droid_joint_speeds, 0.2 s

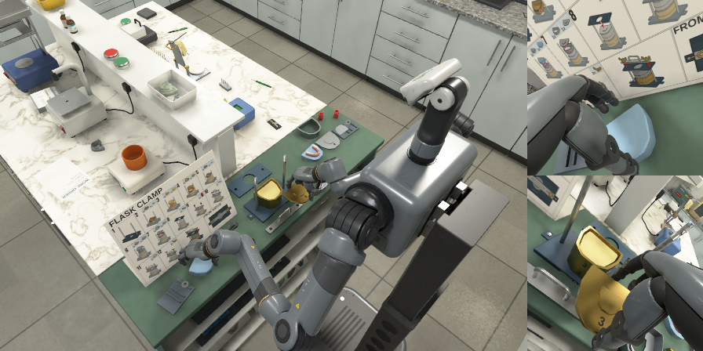R joints 12 33 -67 119 -12 -79 71, 407 -20 990, 1 0 -100, 100 9 1, 55, tips 16 -2 124, 28 94 125, 6 45 63, -13 42 57. L joints -16 48 -17 108 5 -56 64, 462 414 952, 0 0 -100, -88 -48 -1, 81, tips 16 3 124, 28 -95 125, 6 -95 125, -17 -95 121. Torso joints 868. Base. Camera -144 700 2180, 46 -44 -78, -69 -72 0

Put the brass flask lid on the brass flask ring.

[0.35, -0.66, -0.06, -0.54, 0.03, -0.22, 0.07, 0.59, 0.000, 0.000, 0.000, 0.000, 0.000, 0.000, 0.000, 0.000, 0.000, 0.000, 0.000, 0.000, 0.01, 0.00, 0.00, 0.01, 0.01, -0.02, 0.00, 0.15, 0.000, 0.000, 0.000, 0.000, 0.000, 0.000, 0.000, 0.000, 0.000, 0.000, 0.000, 0.000, -0.005, 0.000, 0.000, 0.00]
